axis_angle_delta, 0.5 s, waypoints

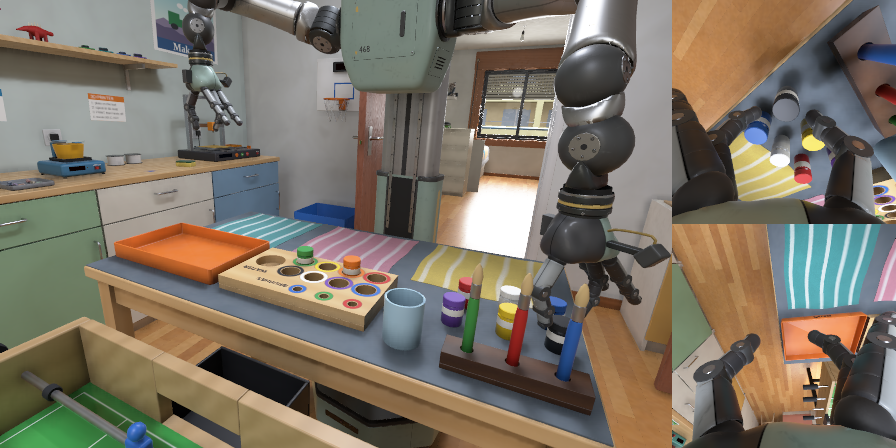R 479 -338 292, 1 1 -100, -15 99 1, 56, tips 0 -38 145, 23 99 132, 0 36 147, -23 99 132. L 513 543 61, -4 4 -100, 82 -57 -6, 51, tips 0 35 145, 23 -103 129, 0 -34 146, -23 -103 129. Base. Camera 1072 542 318, -77 -56 -29, -59 80 2

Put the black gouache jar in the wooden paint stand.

right position: 0.0 0.0 0.0; gripper: 5.6; thumb: 0.0 -0.1 0.0; index: 0.0 0.4 -0.4; middle: 0.0 0.0 0.0; ring: 0.0 0.4 -0.4
left position: 0.1 0.0 -1.8; gripper: 5.2; thumb: 0.0 0.0 0.0; index: 0.0 -0.1 -0.1; middle: 0.0 0.0 0.0; ring: 0.0 -0.1 -0.1
base: 0.0 0.0 0.0
